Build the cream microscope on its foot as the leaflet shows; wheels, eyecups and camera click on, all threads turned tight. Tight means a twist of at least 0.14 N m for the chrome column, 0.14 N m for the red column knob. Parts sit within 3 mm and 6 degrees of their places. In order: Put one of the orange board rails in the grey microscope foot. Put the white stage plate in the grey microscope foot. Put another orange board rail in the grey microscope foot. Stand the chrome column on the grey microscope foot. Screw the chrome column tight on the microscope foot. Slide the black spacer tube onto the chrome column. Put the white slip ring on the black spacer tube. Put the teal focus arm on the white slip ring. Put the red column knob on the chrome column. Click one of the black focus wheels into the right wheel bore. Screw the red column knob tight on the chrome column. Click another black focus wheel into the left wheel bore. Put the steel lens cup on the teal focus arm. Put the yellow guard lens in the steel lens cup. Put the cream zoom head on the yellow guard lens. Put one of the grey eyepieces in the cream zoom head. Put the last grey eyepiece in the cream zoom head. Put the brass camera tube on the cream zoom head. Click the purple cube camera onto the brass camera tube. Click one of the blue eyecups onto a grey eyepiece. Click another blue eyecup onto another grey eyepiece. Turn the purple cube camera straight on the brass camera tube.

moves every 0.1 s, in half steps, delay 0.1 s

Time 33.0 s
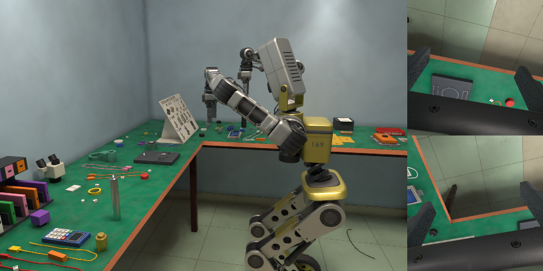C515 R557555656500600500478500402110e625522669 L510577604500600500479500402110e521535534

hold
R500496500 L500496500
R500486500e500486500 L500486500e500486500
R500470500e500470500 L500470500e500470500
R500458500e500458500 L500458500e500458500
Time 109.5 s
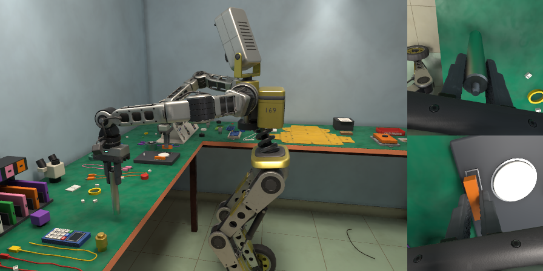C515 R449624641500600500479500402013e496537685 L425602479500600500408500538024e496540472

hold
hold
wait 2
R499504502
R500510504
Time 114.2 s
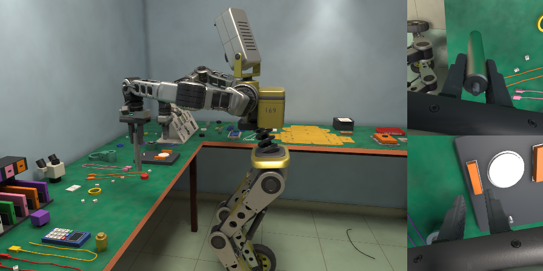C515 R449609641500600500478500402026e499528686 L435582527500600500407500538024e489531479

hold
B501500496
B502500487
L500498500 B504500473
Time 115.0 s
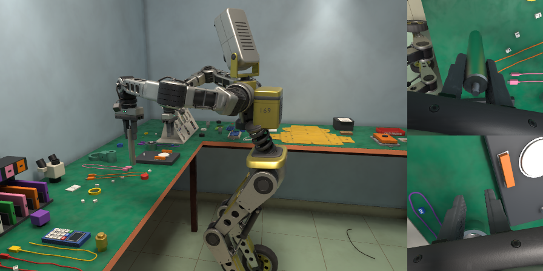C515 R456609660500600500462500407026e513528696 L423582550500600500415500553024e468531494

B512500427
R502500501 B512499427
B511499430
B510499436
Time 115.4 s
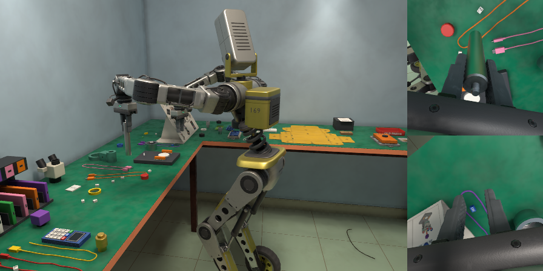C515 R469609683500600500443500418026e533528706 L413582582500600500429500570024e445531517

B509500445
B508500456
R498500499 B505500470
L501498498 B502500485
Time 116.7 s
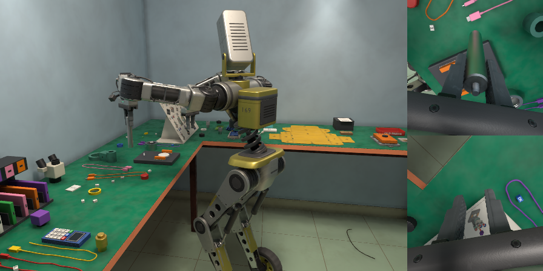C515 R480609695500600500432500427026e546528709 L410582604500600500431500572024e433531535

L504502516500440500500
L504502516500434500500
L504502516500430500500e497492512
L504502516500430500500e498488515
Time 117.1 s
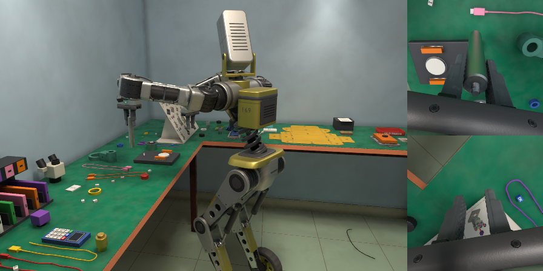C515 R480609695500600500432500427026e546528709 L411583608500600500405500532024e432530538

L504502516500430500500e498490515
L504502516500430500500e496496514
L504500516500430500500e496496514
L504502516500430500500e498492515
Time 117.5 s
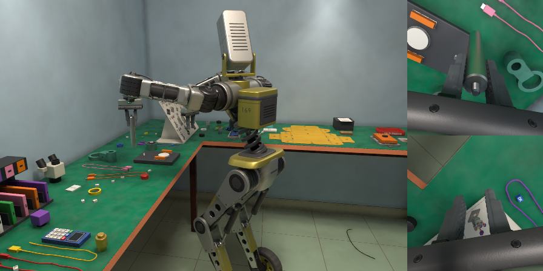C515 R480609695500600500432500427026e546528709 L412584611500600500402500481024e431529542

L504504516500430500500e498492515
L503502518500430500500e498492515
L504502516500430500500e498492515
L504502516500430500500
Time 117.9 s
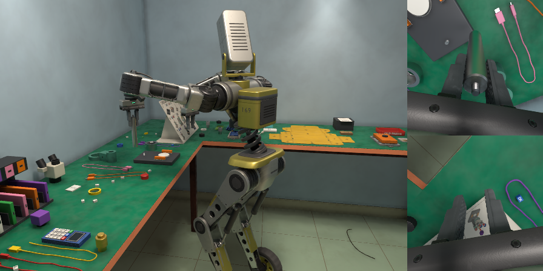C515 R480609695500600500432500427026e546528709 L413585615500600500424500435024e431527545

L503500518500432500500
L505502519500432500500
L506502517500430500500
L504502516500430500500e500490516
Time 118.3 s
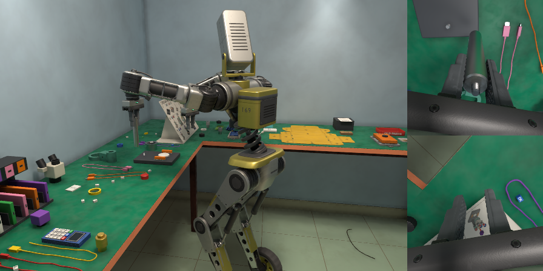C515 R480609695500600500432500427026e546528709 L414586619500600500466500406024e430526549

L504502516500430500500e501488519
L504502516500430500500e501490514
L504502516500430500500e500492516
L504502516500430500500e500492516
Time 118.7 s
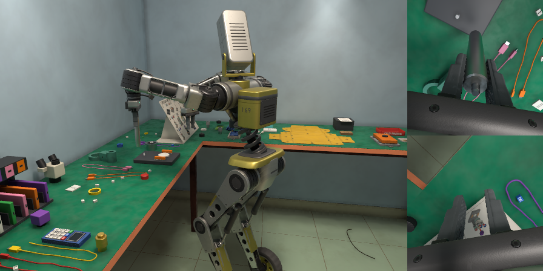C515 R480609695500600500432500427026e546528709 L415587622501600500518500402024e430524552

L504502516500430500500e501492519
L504502514500430500500
L502502513499430502500
L503504511500432500500
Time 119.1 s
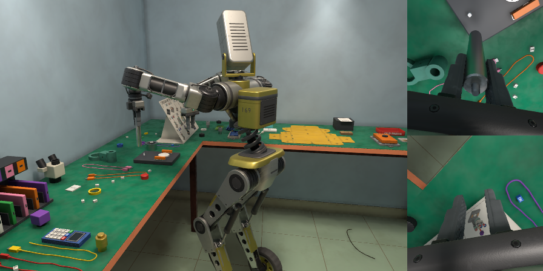C515 R480609695500600500432500427026e546528709 L415588625500600500564500423024e430523556

L503508511500438500500
L503522511500460500500
L503532511e498504515
L503524506
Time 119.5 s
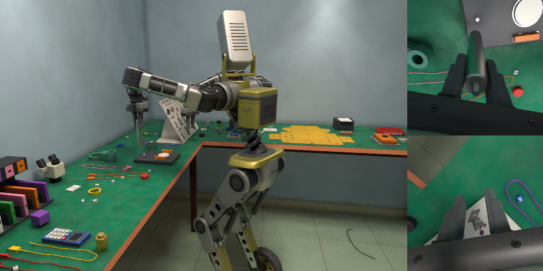C515 R480609695500600500432500427026e546528709 L416593628500600500584500446024e430524558

L501508503
hold
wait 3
L501496498
hold
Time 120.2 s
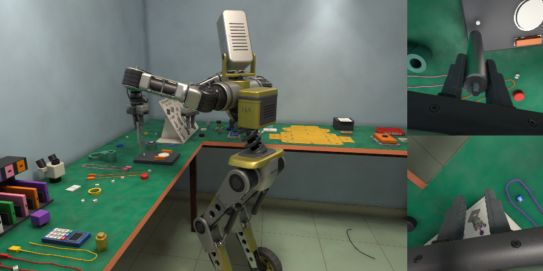C515 R480609695500600500432500427026e546528709 L416594628500600500584500446024e430524559

hold
hold
L513506517
L523516532502498501500
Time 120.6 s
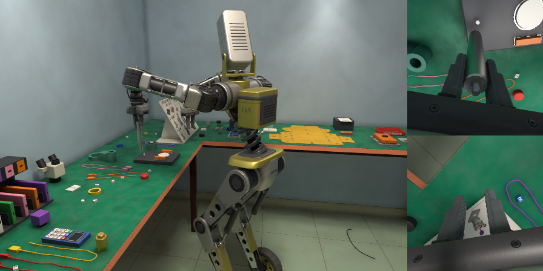C515 R480609695500600500432500427026e546528709 L417594629500600500584500446024e430524560

L519522527
L509520512500500500500
L502512501
L500502500
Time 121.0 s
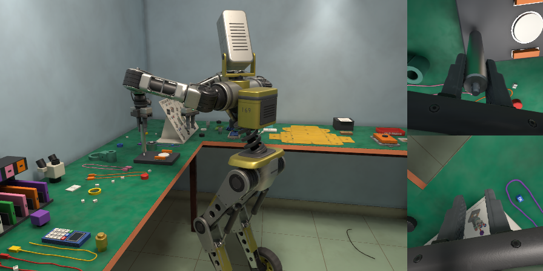C515 R480609695500600500432500427026e546528709 L419598633500600500584500446024e429525564

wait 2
L500500500
L499504502
L499506502
L500508500
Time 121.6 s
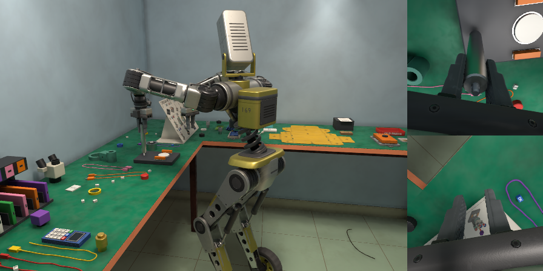C515 R480609695500600500432500427026e546528709 L419599633500600500584500446024e429526564

L500508500
L500510500
hold
hold
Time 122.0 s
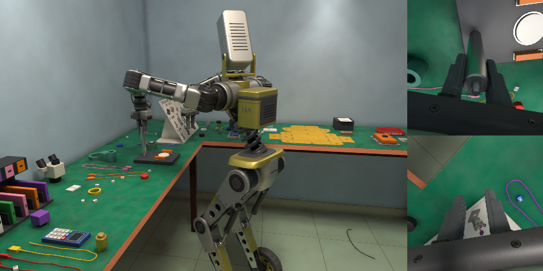C515 R480609695500600500432500427026e546528709 L419601633500600500584500446024e429527564

hold
L500500500500546500504e500500500
L500500500500592500500
L502500501500610500500
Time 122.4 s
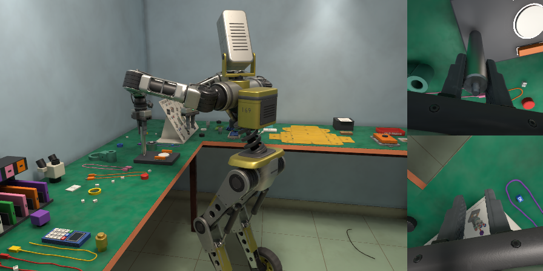C515 R480609695500600500432500427026e546528709 L419601633500600500563500422024e429527564

L502500501500610500500e498508499
L502500501500610500500
L502500501500612500500
L503500499500612500500e498506499
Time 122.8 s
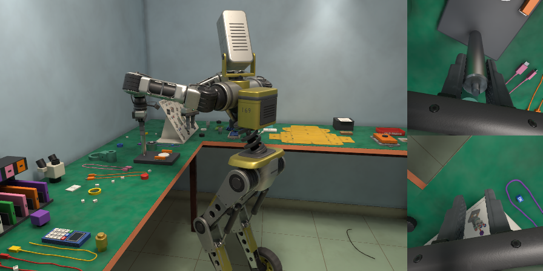C515 R480609695500600500432500427026e546529709 L419601633500600500486500401024e428530564

L503500499500612500500
L504500500500612500500
L503500499500610500500e498508499
L503500499500610500500
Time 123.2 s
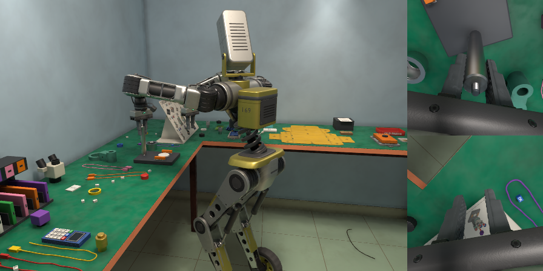C515 R480609695500600500432500427026e546528709 L419601633500600500418500443024e428531563

L504500498500612500500
L504500498500612500500e499504497
L504500498498612499500
L504500498498612499500
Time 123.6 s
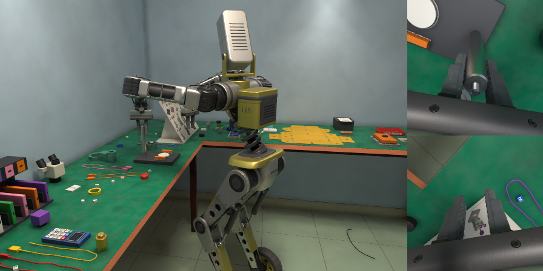C515 R480609695500600500432500427026e546529709 L420601634500600500402500522024e428533563

L502500497500612500500e499502497
L502500497500612500500
L502500497500610500500
L502500497500610500500
